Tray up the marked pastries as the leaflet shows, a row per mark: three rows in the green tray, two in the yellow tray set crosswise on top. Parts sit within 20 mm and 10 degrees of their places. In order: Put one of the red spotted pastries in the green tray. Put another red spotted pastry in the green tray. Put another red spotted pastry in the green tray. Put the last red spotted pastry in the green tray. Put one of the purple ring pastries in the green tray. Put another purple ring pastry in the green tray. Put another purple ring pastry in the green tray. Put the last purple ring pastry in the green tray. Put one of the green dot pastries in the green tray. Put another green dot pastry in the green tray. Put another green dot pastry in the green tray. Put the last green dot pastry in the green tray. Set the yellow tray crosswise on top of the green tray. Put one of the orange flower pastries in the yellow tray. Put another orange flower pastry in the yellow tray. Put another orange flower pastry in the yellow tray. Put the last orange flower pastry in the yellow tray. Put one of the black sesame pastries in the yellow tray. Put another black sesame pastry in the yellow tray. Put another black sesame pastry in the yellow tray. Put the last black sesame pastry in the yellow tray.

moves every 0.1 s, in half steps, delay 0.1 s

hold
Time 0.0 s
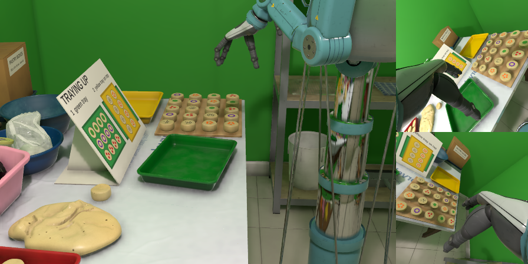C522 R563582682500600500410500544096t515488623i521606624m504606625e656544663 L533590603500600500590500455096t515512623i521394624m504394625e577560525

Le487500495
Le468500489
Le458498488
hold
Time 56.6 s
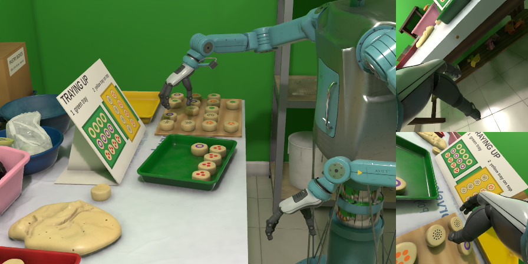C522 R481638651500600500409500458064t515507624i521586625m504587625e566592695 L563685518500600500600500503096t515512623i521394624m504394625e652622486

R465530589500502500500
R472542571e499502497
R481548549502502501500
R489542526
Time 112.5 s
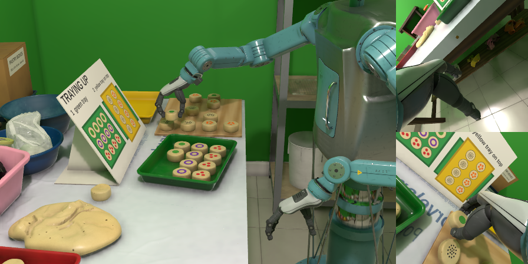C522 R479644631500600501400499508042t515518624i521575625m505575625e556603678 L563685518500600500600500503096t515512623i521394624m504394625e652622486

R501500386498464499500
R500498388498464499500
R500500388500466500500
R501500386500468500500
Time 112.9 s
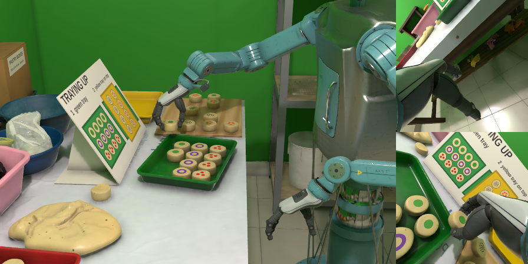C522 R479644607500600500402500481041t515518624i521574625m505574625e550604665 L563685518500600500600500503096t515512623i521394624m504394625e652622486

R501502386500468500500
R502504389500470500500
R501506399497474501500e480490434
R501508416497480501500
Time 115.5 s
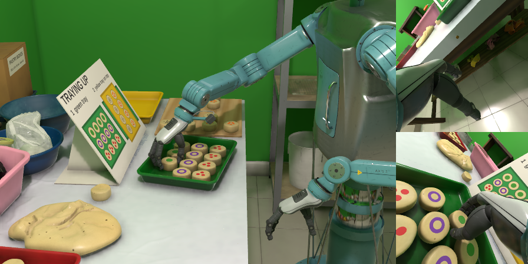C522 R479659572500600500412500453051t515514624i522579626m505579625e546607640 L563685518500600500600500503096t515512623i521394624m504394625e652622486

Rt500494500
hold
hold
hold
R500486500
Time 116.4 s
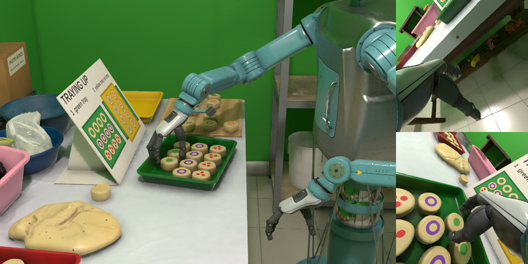C522 R480648573500600500410500456063t515508624i522586625m505586625e544603644 L563685518500600500600500503096t515512623i521394624m504394625e652622486

R518436576500528500500e501486566
R526464596501530498500e514500577
R527486605501532498500e523508580
R528498609501534498500
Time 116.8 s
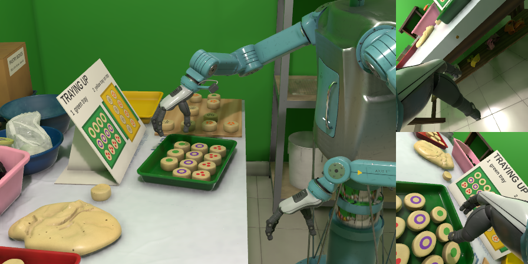C522 R485636592499600500402499478063t515508624i522586625m505586625e547602659 L563685518500600500600500503096t515512623i521394624m504394625e652622486

R527502611501534498500
R530502610501536498500
R530502610501538498500
R530502610501538498500
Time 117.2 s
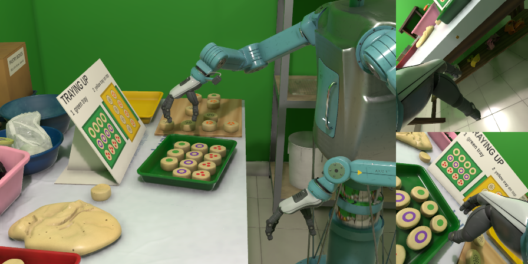C522 R490636613499600499400499501063t515508624i522586625m505586625e555604675 L563685518500600500600500503096t515512623i521394624m504394625e652622486

R527502611503538499500e543490566
R528502609503538499500
R529500607501538498500
R529500607500538500500
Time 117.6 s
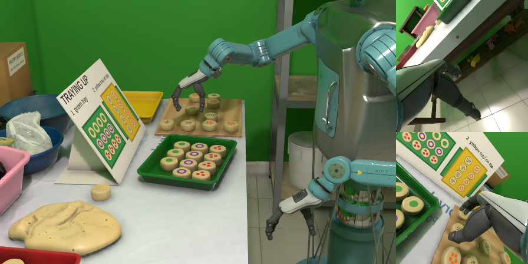C522 R496636636500600500404500529063t515508624i522586625m505586625e565602688 L563685518500600500600500503096t515512623i521394624m504394625e652622486

R528500609500538500500
R528502609501538498500
R529502607501538498500e547468548
R527500607502538501500
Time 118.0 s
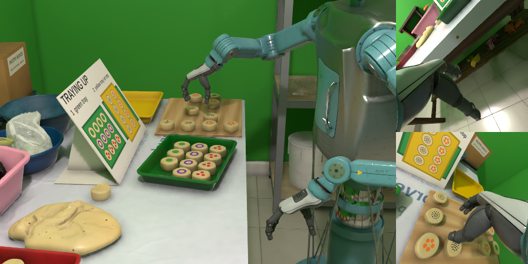C522 R503636662500600500418500558063t515508624i522586625m505586625e576597699 L563685518500600500600500503096t515512623i521394624m504394625e652622486

R529498607502536501500
R528500609501536498500
R528500609501536498500
R529502607500534500500
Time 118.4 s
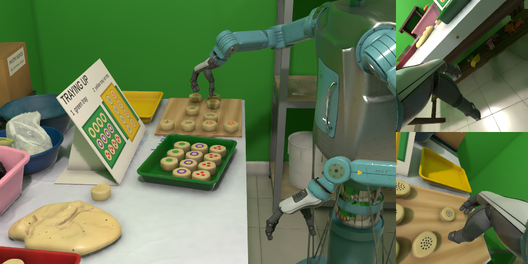C522 R509636686500600500437500578063t515508624i522586625m505586625e586589707 L563685518500600500600500503096t515512623i521394624m504394625e652622486

R529506607500534500500
R527512607500532500500
R527522605502530501500
R525534593503528499500
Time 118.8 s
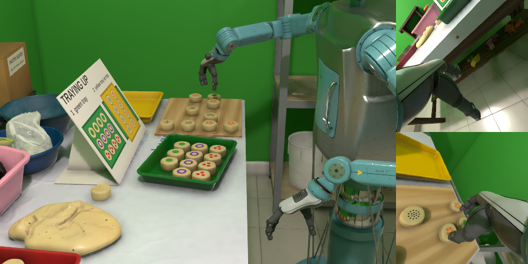C522 R514638706500600500455500589063t515508624i522586625m505586625e594580712 L563685518500600500600500503096t515512623i521394624m504394625e652622486

R520546572501524498500
R512548544500516500500
R505540521
R502524505502502501500
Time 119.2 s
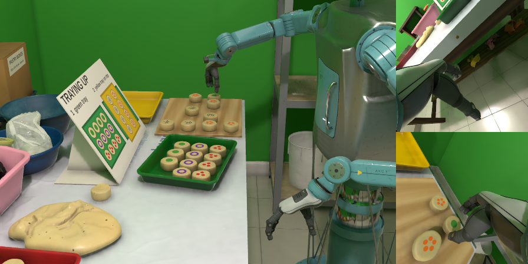C522 R518647719500600500469500595063t515508624i522586625m505586625e595582712 L563685518500600500600500503096t515512623i521394624m504394625e652622486

R500510500
R500502500
hold
hold
R499522502t500497500i500503500m500503500
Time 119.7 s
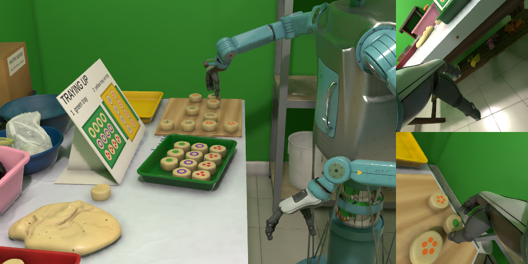C522 R518650720500600501469500595063t515508624i522586625m505586625e595582712 L563685518500600500600500503096t515512623i521394624m504394625e652622486

R499542502e493514496
R499538502
R499520502
R502510501
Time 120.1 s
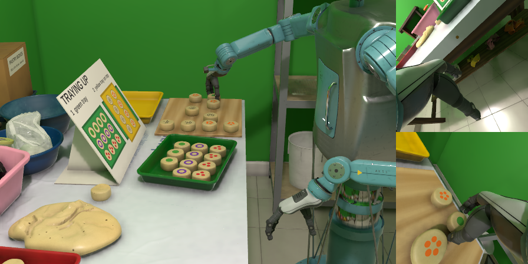C522 R518656720500600500469500595069t515505624i522589625m505589625e594585711 L563685518500600500600500503096t515512623i521394624m504394625e652622486

hold
R500500500
hold
Rt500503500i499497500m500497500
Rt500508500i499492500m500492500
Rt500512500i500488500m500488500
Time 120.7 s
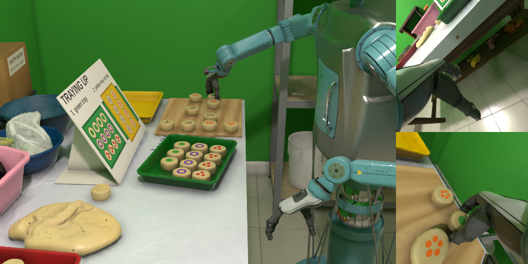C522 R518657720500600501469500595066t515507624i521587625m505587625e594585711 L563685518500600500600500503096t515512623i521394624m504394625e652622486

Rt500511500i500488500m500488500
Rt500510500i500488500m499488500
Rt500501500i500499500m500501500
Rt500506499i500499499m500502499
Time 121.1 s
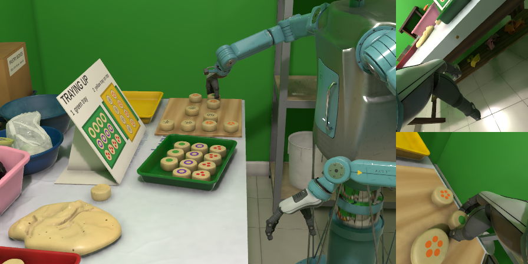C522 R518657720500600501469499595048t515513625i521576626m504576626e594585711 L563685518500600500600500503096t515512623i521394624m504394625e652622486

Rt500510499i500497499m500501499
R500496500m500498499
R500476500t501509499i500492499m500495499
R498452495m500494499
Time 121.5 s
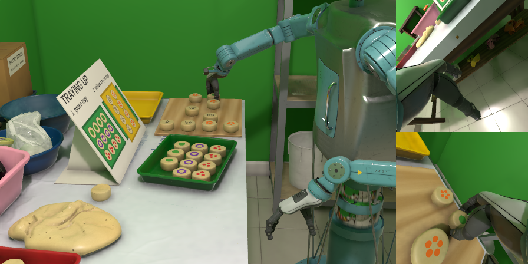C522 R518655720500600501469499595046t515516624i521577625m504578625e594584711 L563685518500600500600500503096t515512623i521394624m504394625e652622486

R493440470500492500500
R486444442500482500500m500497500
R477466418498476499500
R472488404498472499500
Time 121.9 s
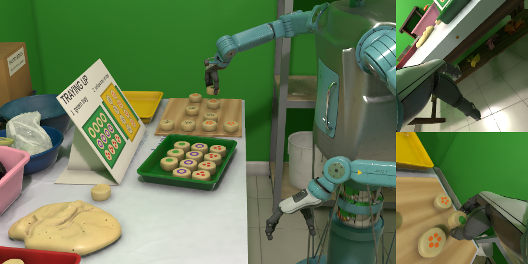C522 R516645712500600501461499592044t515516624i521576625m504576625e594582711 L563685518500600500600500503096t515512623i521394624m504394625e652622486

R472498397500470500500
R473500395500470500500t500509499i500493499m500496499
R471500395500470500500
R471500395500468500500
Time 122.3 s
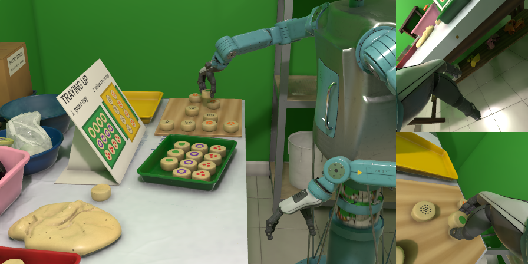C522 R509644687500600501440500580043t515517624i521575625m504575625e586592706 L563685518500600500600500503096t515512623i521394624m504394625e652622486

R473500395500466500500
R473500395498466499500e457530466
R473500395498466499500e455526464
R472500397500466500500e457526460
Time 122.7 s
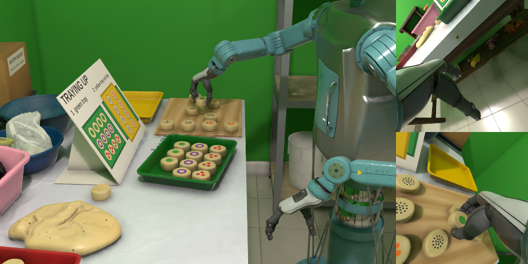C522 R503644664500600500422500562042t515517624i521574625m504574625e577599699 L563685518500600500600500503096t515512623i521394624m504394625e652622486

R472500397499464502500
R472500397499464502500
R473500395498464499500
R473500395498464499500t501510499m500497500
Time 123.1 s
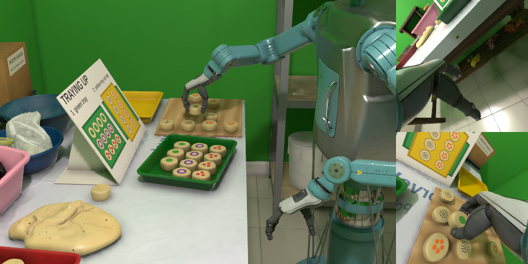C522 R498644645500600501409500542041t515518624i521574625m504574625e567605688 L563685518500600500600500503096t515512623i521394624m504394625e652622486

R473500395500464500500
R472500397499464502500e455506446
R472498397499464502500e456500445
R472498397500466500500e459500440
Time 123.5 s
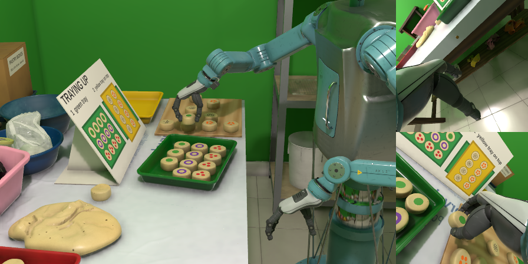C522 R491644620500600501401500513040t515519624i521574625m504574625e558607676 L563685518500600500600500503096t515512623i521394624m504394625e652622486

R473500395498466499500e461500436
R473500395498466499500e463496435
R474500396499466502500e466494431
R473498395499468502500e468490428
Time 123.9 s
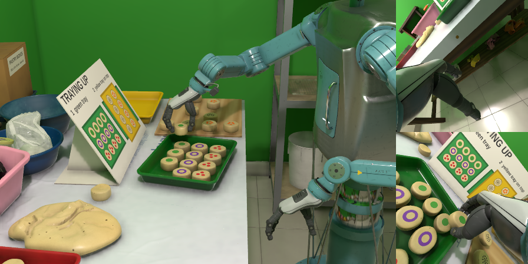C522 R485644597500600501401500488040t515519624i521574625m504574625e549606661 L563685518500600500600500503096t515512623i521394624m504394625e652622486

R474500398498468499500e471486424
R472500397497470501500e474482421
R472502397499472502500
R473504400499472502500
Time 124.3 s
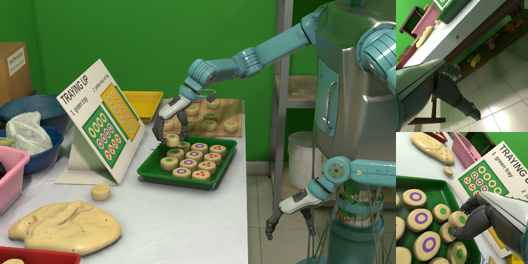C522 R479644575500600500406500466040t515519624i521574625m504574625e544602643 L563685518500600500600500503096t515512623i521394624m504394625e652622486

R476506409499476502500
R481510426498482499500
R487512451498490499500
R492512474e499488472
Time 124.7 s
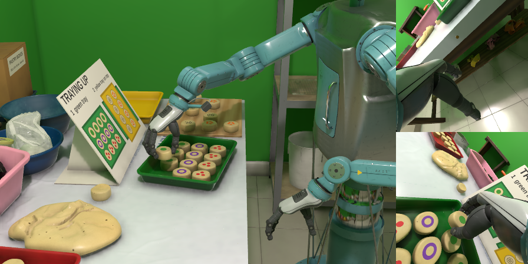C522 R475646560501600500412501453040t515519624i521574625m504574625e542598627 L563685518500600500600500503096t515512623i521394624m504394625e652622486

R495508490499500502500e497492490
hold
hold
R502500501
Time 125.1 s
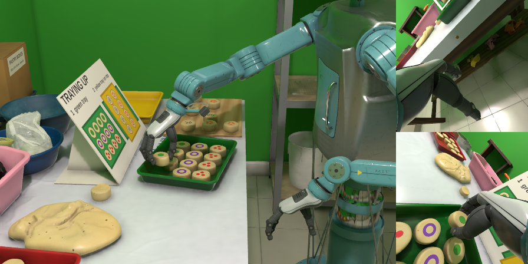C522 R475647557500600500412500453040t515519624i521574625m504574625e542597626 L563685518500600500600500503096t515512623i521394624m504394625e652622486

hold
R500506500
R500532500e501502496
R503558499e503502492
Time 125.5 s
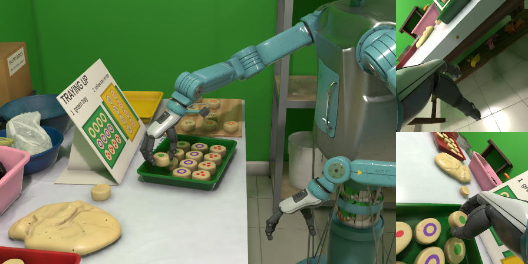C522 R475650557500600500412500453040t515519624i521574625m504574625e542597625 L563685518500600500600500503096t515512623i521394624m504394625e652622486

R502554501e503502491
R500534500e503502492
R499516502e501500496
hold
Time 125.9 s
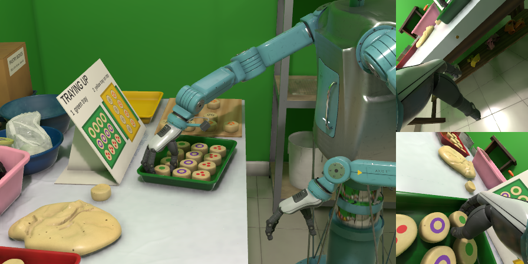C522 R475659557500600500412500453040t515519624i521574625m504574625e543597624 L563685518500600500600500503096t515512623i521394624m504394625e652622486

hold
hold
Rt500504500i500497500m500498500
Rt500499500i500499500m500499500
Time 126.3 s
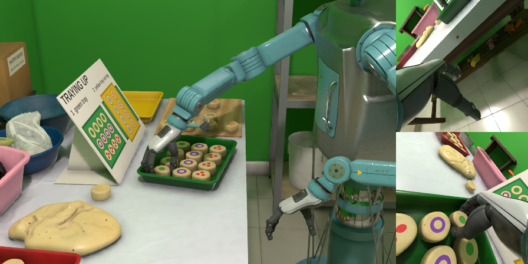C522 R475659558500600500412500453040t515519625i521574625m504574625e543597624 L563685518500600500600500503096t515512623i521394624m504394625e652622486

Ri500501500m500501500
Rt500499500i500502500m500502500
Rt500499500i500503500m500503500
Rt500498500i500503500m500503500
Rt500492500i500508500m500508500
